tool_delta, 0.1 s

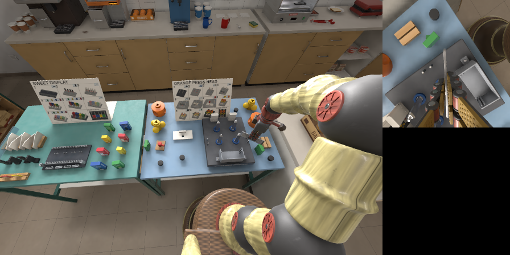R 349 727 400, 1 100 1, -49 1 -87, 3. Base. Camera 934, 0 84 54, 100 0 0

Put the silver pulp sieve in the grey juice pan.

R470533515499499472497
